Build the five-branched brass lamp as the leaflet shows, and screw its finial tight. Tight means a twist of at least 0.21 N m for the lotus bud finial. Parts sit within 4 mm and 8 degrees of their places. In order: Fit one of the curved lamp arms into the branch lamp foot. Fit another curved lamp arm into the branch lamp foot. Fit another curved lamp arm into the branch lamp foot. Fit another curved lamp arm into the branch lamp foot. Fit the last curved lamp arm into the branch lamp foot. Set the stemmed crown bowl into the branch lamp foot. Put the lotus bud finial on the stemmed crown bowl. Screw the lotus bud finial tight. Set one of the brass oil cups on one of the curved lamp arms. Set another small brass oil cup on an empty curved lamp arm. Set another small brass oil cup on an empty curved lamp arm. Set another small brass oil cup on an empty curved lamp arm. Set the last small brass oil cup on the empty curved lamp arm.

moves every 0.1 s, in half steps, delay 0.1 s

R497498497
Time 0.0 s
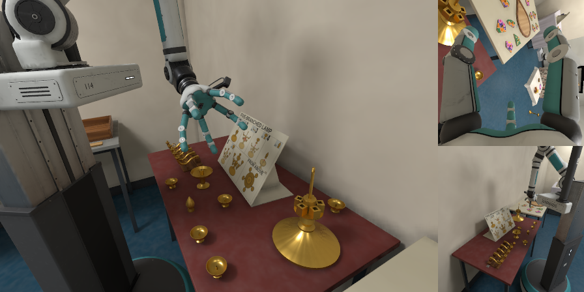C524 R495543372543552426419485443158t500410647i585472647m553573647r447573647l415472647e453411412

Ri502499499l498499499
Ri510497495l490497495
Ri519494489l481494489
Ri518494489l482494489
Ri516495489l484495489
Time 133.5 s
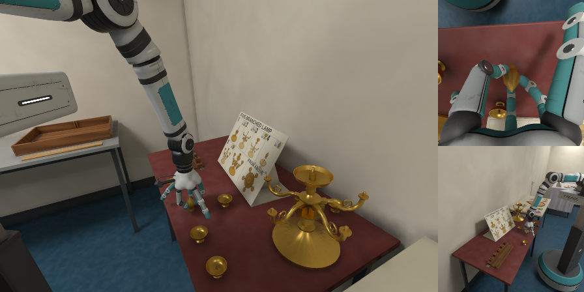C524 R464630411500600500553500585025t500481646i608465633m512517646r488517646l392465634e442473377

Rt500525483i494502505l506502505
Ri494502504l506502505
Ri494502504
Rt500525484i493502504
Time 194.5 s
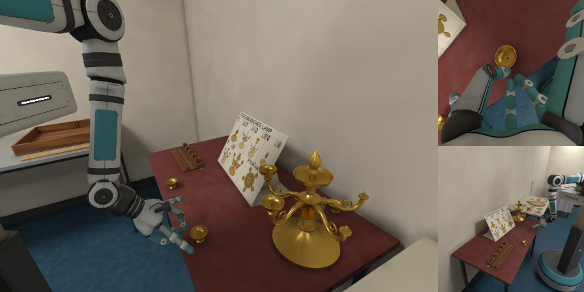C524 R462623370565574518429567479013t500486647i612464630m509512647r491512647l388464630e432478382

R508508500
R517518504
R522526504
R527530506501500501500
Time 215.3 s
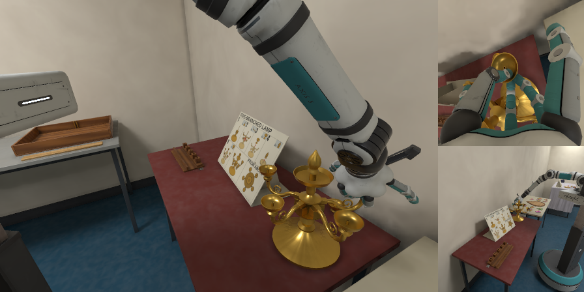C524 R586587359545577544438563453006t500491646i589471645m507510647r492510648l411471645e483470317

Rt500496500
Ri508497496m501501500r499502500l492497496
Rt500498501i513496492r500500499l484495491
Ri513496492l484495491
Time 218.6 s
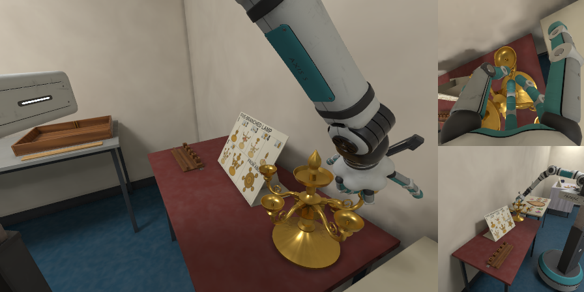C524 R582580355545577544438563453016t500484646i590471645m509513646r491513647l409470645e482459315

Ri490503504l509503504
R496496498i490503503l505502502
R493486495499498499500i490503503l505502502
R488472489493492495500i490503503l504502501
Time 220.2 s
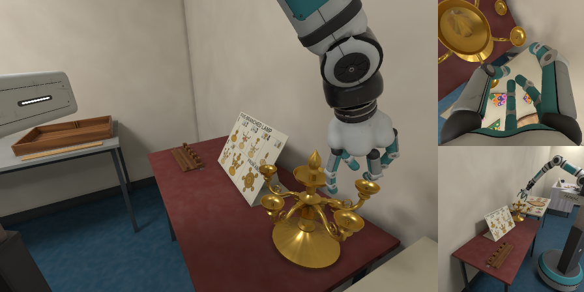C524 R570559343541588523557494418016t500484646i559480652m509513646r491513647l432478652e472433315

R473484470454428491500i497501499l504502500
R473486470454428491500i496501499l504502500
R472490469454428493500i496501499l504501500
R473488470455426495500i496501499l504501500
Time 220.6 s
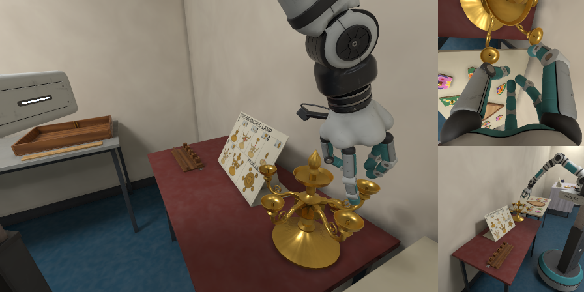C524 R564557337539591513589467467016t500484646i555482650m509513646r491513647l436480652e468428315

R473490468456426499500i496502499l504501500
R473490468457426501500i496502499
R472492469457426501500i497501499l503501499
R472492469457426504500i497501499
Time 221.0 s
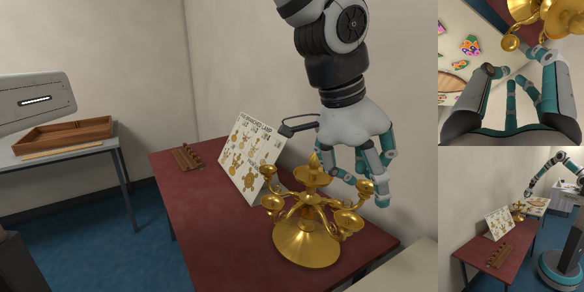C524 R559555330536593503588465532016t500484646i551484649m509513646r491513647l440481652e466424314

R473490470457424506500i497501499l503501499
R473490470459424508500i497501499l503501499
R475488469461426511500i497501499l504501499
R472488469461426514500i497501499l504501499
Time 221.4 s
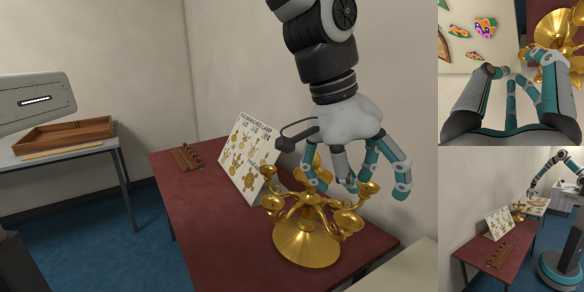C524 R553553323533594493554487583016t500484646i547485648m509513646r491513647l444482651e463420314

R473488470460424515500l504501499
R473486470461424516500l504501499
R473486470462424518500
R473484470464426519500l503501499
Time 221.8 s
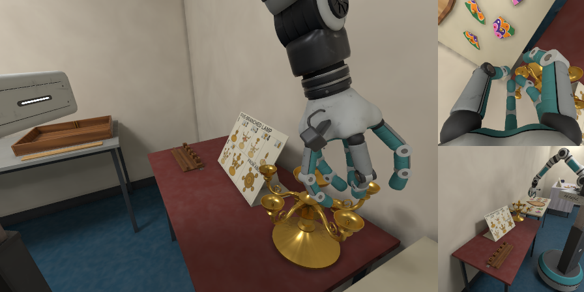C524 R548551317529594483499518598016t500484646i545486647m509513646r491513647l449483649e461417314

R470482467466430522500l503501499
R469480466471438521500l503501499
R470480467481458515500l503501499
R476482473490480507500l503501499
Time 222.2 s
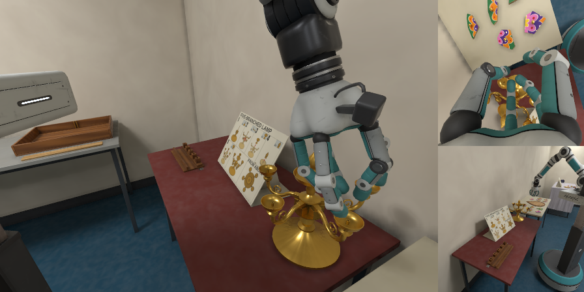C524 R541547310526593474446536576016t500484646i545486647m509513646r491513647l452484648e457414313

R485488484496492501500l502501499
R493494493499498501500
hold
hold
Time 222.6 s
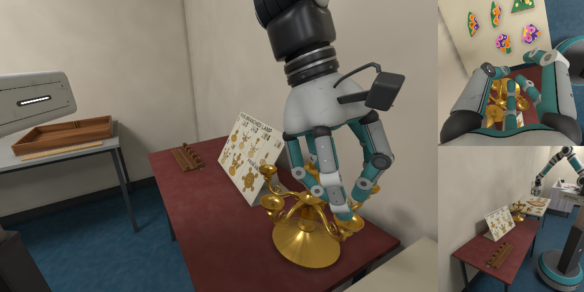C524 R538545306525593472438538569016t500484646i545486647m509513646r491513647l455485647e455411311

hold
hold
B501505500
B504513500
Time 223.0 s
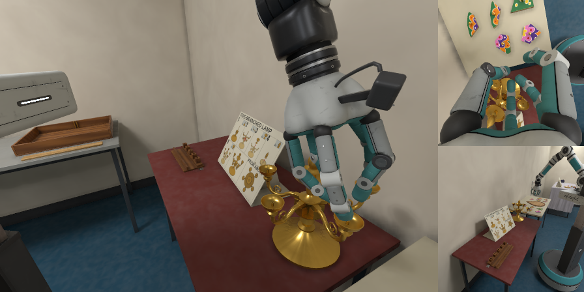C524 R538545306525593472438537569016t500484646i545486647m509513646r491513647l455486647e455411312

B506522500
B509531500
B511539500
B513546500
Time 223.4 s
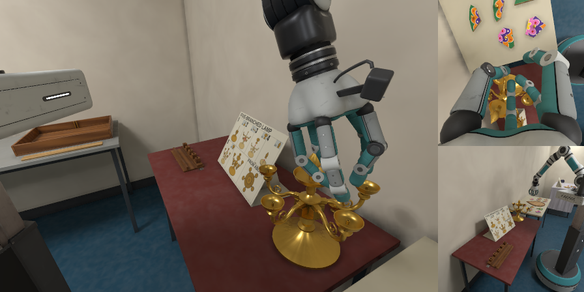C524 R543545316525593472438537569016t500484646i545486647m509513646r491513647l455486647e459412320

B514552500
B516558500
R497498500 B517562499
B518564499
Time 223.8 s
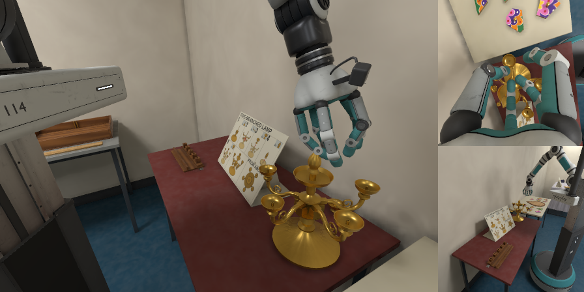C524 R553545339525593472438537569016t500484646i545486647m509513646r491513647l455486647e468411341

B518565500
B518566500
B518565500
B517562500
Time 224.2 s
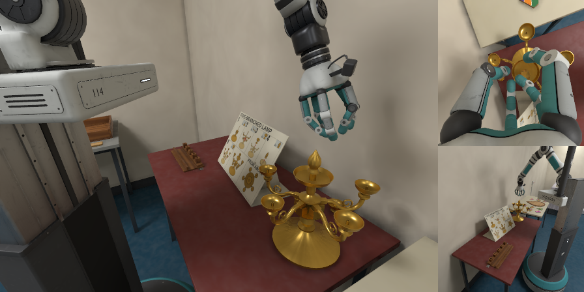C524 R565545366525593472438537569016t500484646i545486647m509513646r491513647l455486647e480411369

B516558500
B515553500
B513547500
B511540500
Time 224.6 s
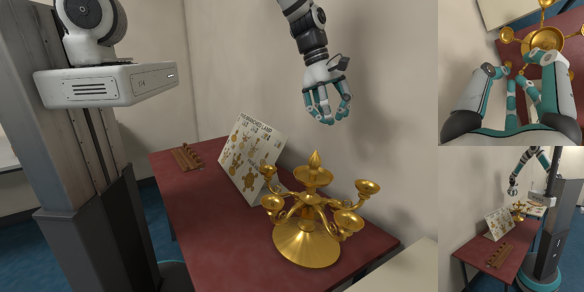C524 R575545390525593472438538569016t500484646i545486647m509513646r491513647l455486647e490411393

B509533500
B506524500
B504515499
hold
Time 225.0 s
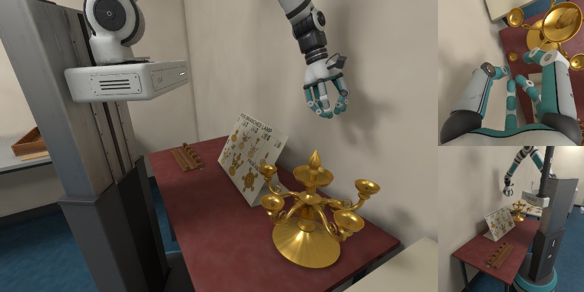C524 R580545403525593472438538569016t500484646i545486647m509513646r491513647l455486647e496411407

hold
hold
hold
hold
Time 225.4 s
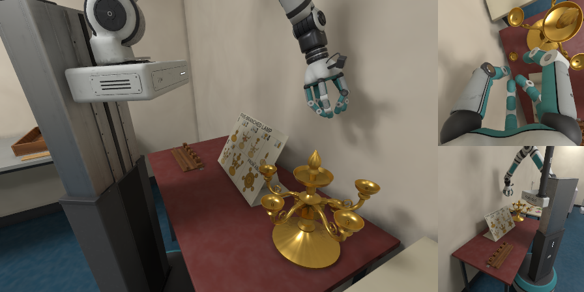C524 R580545402525593472438537569016t500484646i545486647m509513646r491513647l455486647e497411408

hold
hold
hold
R499510499500496500500
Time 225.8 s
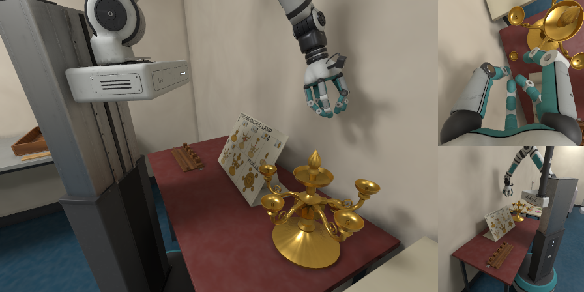C524 R581545403525593472438537569016t500484646i545486647m509513646r491513647l455486647e497411408

R499526501501492501500
R501544504500486503500
R504558507500478503500
R504568510501474504500
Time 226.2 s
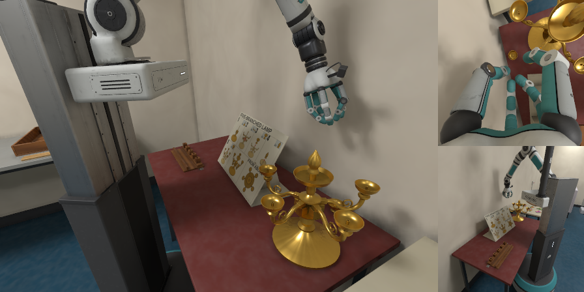C524 R581553404525593474432536564016t500484646i545486647m509513646r491513647l455486647e500414409

R507570510501474504500
R507572510500476503500
R505572512500478503500
R506572513500478503500
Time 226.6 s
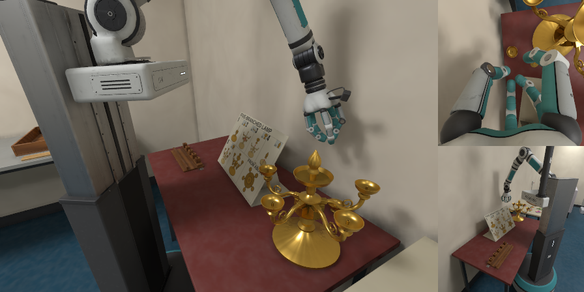C524 R583569406527594479420534550016t500484646i545486647m509513646r491513647l455486647e509424410

R507572510500480503500
R507572507500484503500
R507570507501486501500
R507572507500490500500
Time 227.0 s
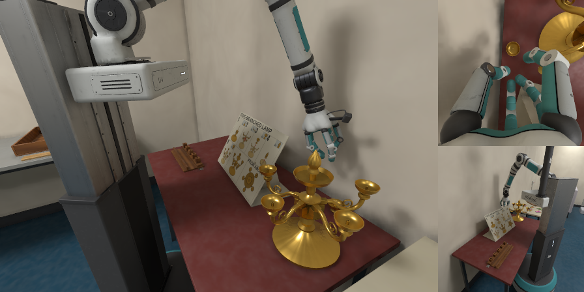C524 R585585409527595482413531538016t500484646i545486647m509513646r491513647l455486647e516437411

R507572505501494499500
R507572502501500499500
R507572499500508497500
R506572497500520494500
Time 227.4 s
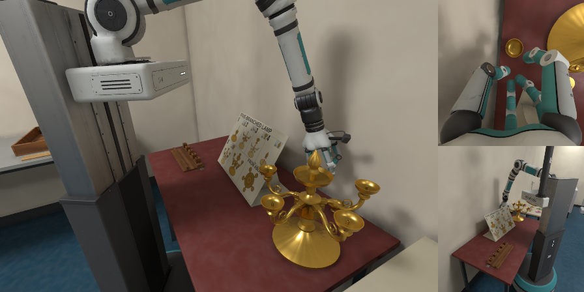C524 R587602410527595483412531536016t500484646i545486647m509513646r491513647l455486647e522451412

R505568493500534492500
R502558490502546490500
R499546490502552490500
R501536489499540493500
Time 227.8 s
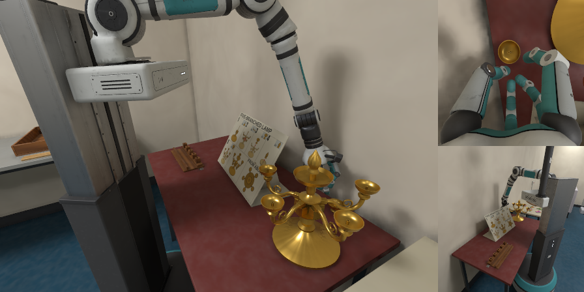C524 R588616409526594476427535559016t500484646i545486647m509513646r491513647l455486647e525466414

R502528490499522496500
R502516493
hold
R499500499
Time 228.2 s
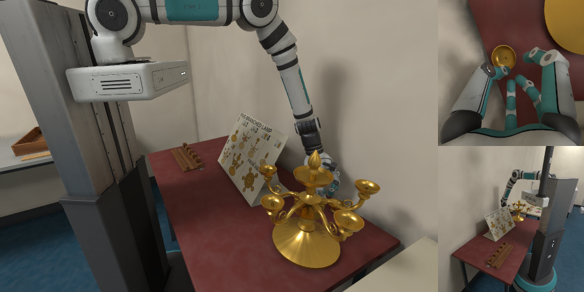C524 R589622407525593472438537569016t500484646i545486647m509513646r491513647l455486647e525474415

hold
hold
hold
R502506496
R505514493
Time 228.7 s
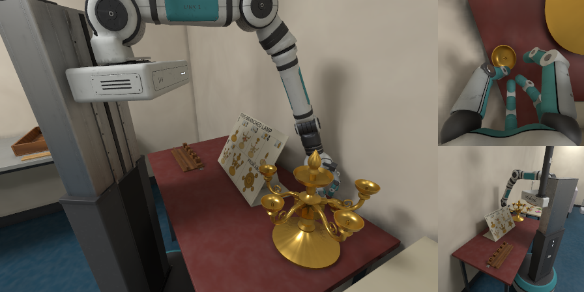C524 R589622407525593472438537569016t500484646i545486647m509513646r491513647l455486647e525474415

R505522490
R506526489
R505524490
R502516493
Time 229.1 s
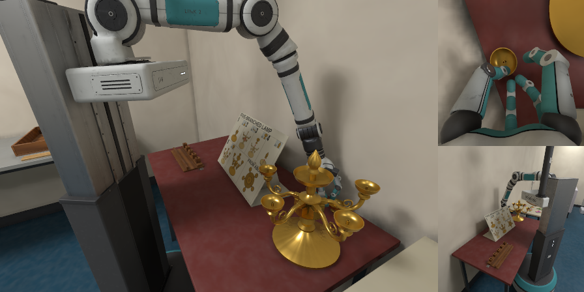C524 R591627406525593472438537569016t500484646i545486647m509513646r491513647l455486647e525480414

R502508496
hold
hold
hold
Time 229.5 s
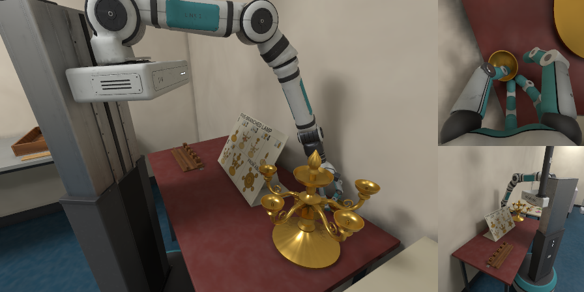C524 R591630405525593472438537569016t500484646i545486647m509513646r491513647l455486647e525483413

Rt500510497m495493495r505493496
Rt500511496r505493495
Rt500511495m495493495r505493495
Rt500511495m495493495r505493495
Rt500510495m494494495r505493495
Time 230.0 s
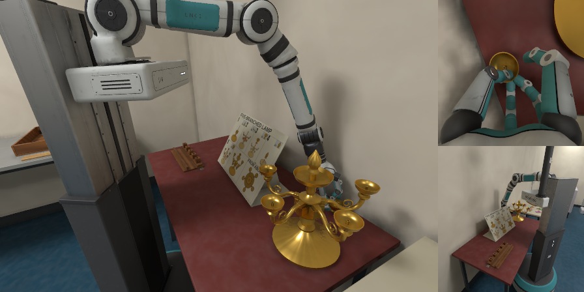C524 R591630405525593472438537569003t500493644i545486647m507508643r493508644l455486647e525483413

hold
Rr506494495
Rm494493495
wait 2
R497484500
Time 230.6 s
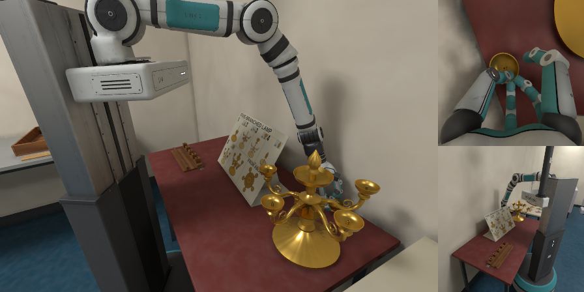C524 R591630405525593472438537569001t500495644i545486647m506508643r494508643l455486647e525483413

R497468500
R496448501500496500500
R491432502500488503500
R488420505500480506500
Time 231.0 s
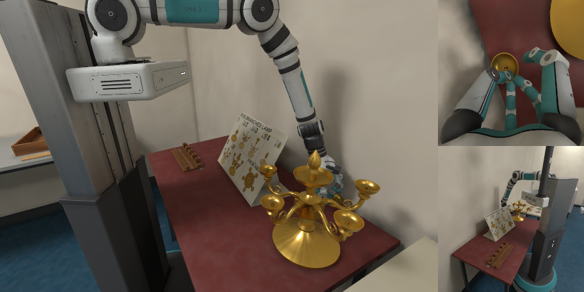C524 R591622405525593473436537567001t500494644i545486647m506508643r494508643l455486647e525477414

R486418505500476506500
R481420506498476504500
R476422506498476504500
R470424503498478504500
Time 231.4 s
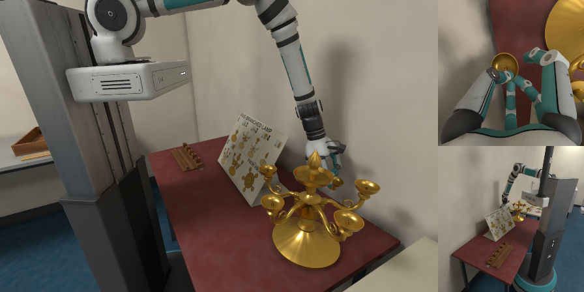C524 R588604407527593476424535555001t500494644i545486647m506508643r494508643l455486647e524458413

R463426495499480501500
R457430488499480501500
R451434485500480500500
R449438482499482499500
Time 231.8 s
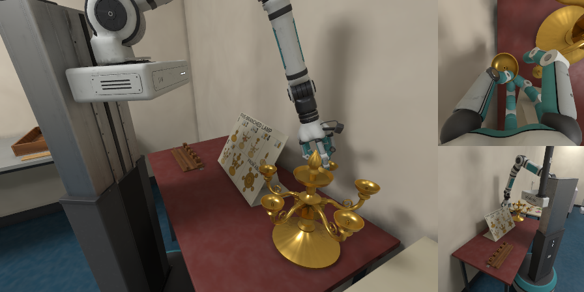C524 R580589406529594480416535541001t500494644i545486647m506508643r494508643l455486647e518441412

R444442480499484499500
R443456479499488499500
R446472479499492499500
R464500487
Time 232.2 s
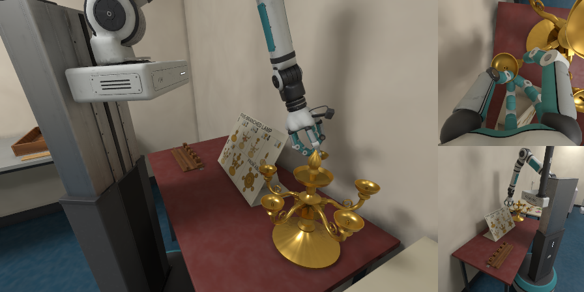C524 R569578403533593483412537531001t500494644i545486647m506508643r494508643l455486647e510426408

R483522494
R493522495
R497508497
hold
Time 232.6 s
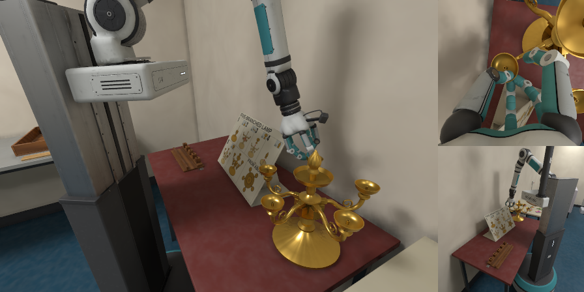C524 R566581401533593483412537530001t500494644i545486647m506508643r494508643l455486647e511427408

hold
hold
hold
R496500496496500493500
R495500494495500486500
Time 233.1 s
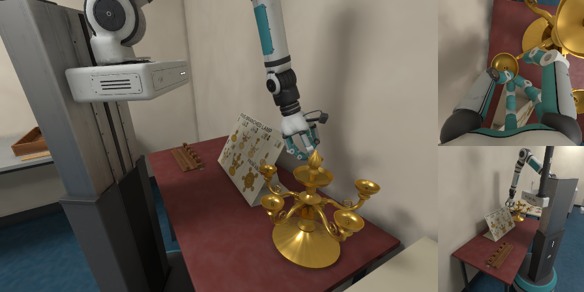C524 R566581401533593483412537530001t500494644i545486647m506508643r494508643l455486647e511427408

R494500497495500480500
R497500497495500480500
R499500499496500487500
R499500499498500491500
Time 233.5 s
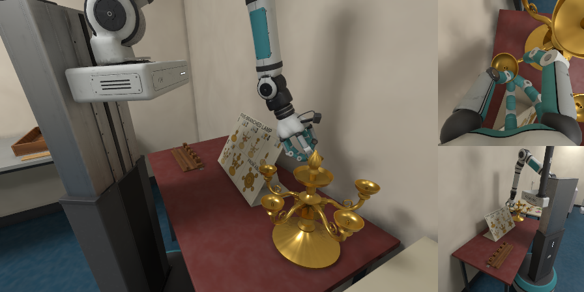C524 R565581401544587479417549529001t500494644i545486647m506508643r494508643l455486647e511428410

R497502497
R497504497
R497506497
R499506499
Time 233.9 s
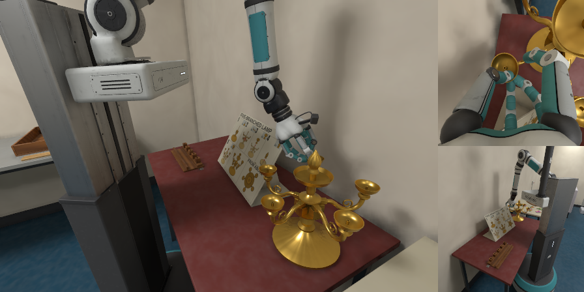C524 R566582401547585478419552528001t500494644i545486647m506508643r494508643l455486647e512430410

R499506499
R497508497
R497508497
R497506497
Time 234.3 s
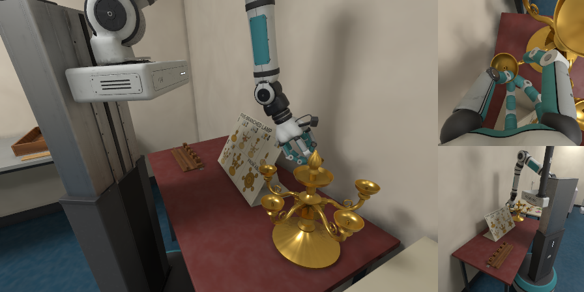C524 R566584400547585478419552528001t500494644i545486647m506508643r494508643l455486647e513431410

hold
hold
R497498500
hold
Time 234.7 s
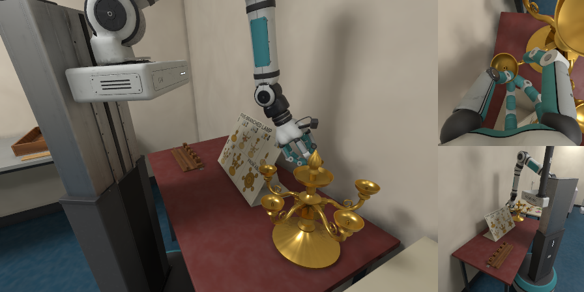C524 R566585400547585478419552528001t500494644i545486647m506508643r494508643l455486647e514432410

hold
Rt500503497m499499498r501499498
Rt500494500m502503500r498503500
hold
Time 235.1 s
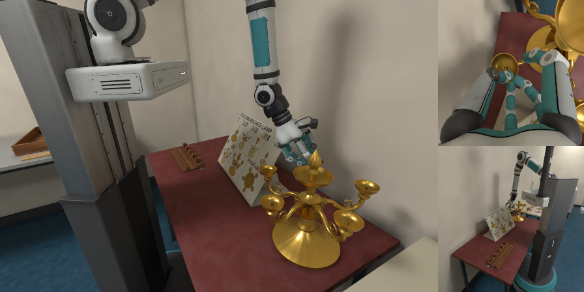C524 R566585401547585478419552528002t500494644i545486647m507508643r494508643l455486647e514432411

Rt500494500m502503500r498503500
Rt500496502m503504501r497504501
Rt500497502m502503502r498503502
Rt500497502m500501501r500501501
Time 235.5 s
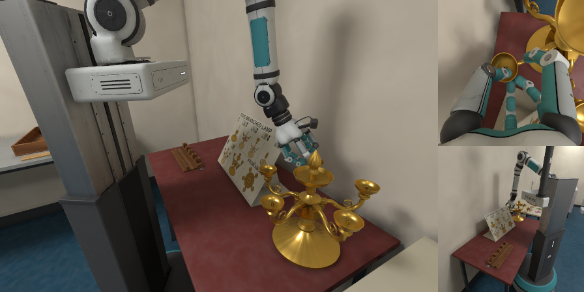C524 R566585401547585478419552528012t500487644i545486647m509512643r491512643l455486647e514432411

Rm499499501r501499501
Rr501499501
Rt500499501m499499501
Rm500500501r500500501
Rm500501501
R497496497m500501501
R492486500
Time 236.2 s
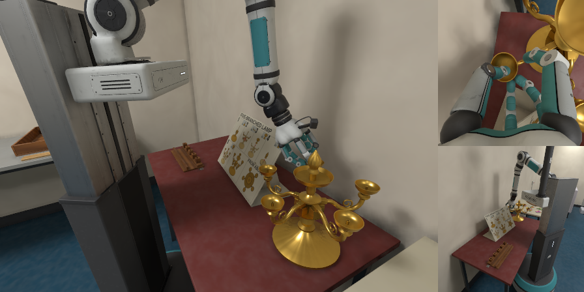C524 R566585401547585478419552528016t500484647i545486647m509512645r491513646l455486647e514432411

R483472505
R474452510
R468434510
R469418504
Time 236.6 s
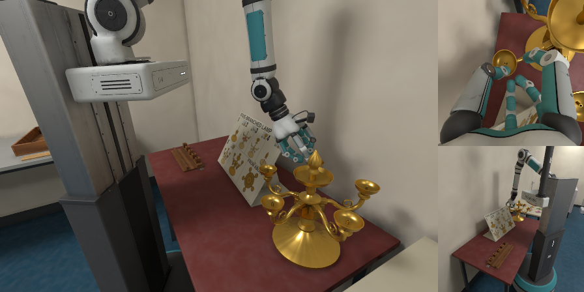C524 R563579402547585478419552528016t500484647i545486647m509513646r491513646l455486647e510427411

R473410497
R479416495
R480430496
R482444498
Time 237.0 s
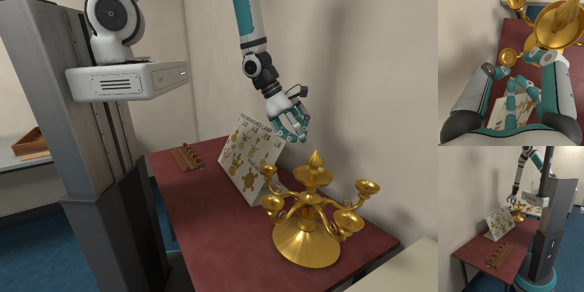C524 R557561402547585478419552528016t500484647i545486647m509513646r491513646l455486647e496411410

R484458501
R492476500
R496492498
hold
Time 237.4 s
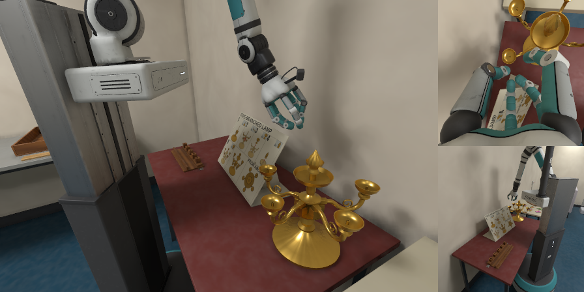C524 R554552403547585478419552528016t500484647i545486647m509513646r491513646l455486647e488404409

hold
hold
hold
hold
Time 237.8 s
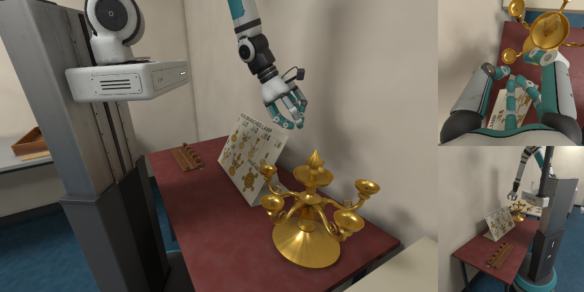C524 R554552403547585478419552528016t500484647i545486647m509513646r491513646l455486647e488404409

hold
hold
hold
hold
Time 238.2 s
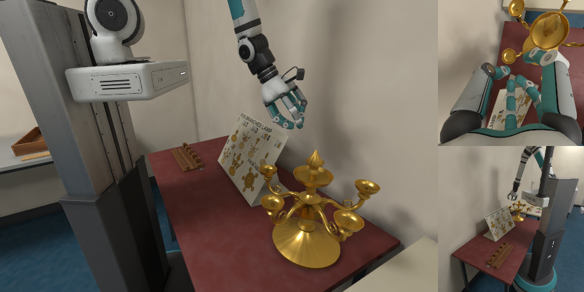C524 R554552403547585478419552528016t500484647i545486647m509513646r491513646l455486647e488404409

hold
hold
hold
hold
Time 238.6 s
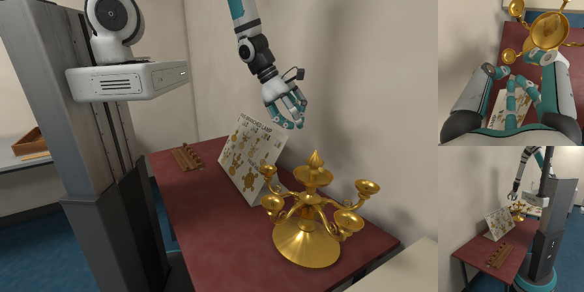C524 R554552403547585478419552528016t500484647i545486647m509513646r491513646l455486647e488404409

done
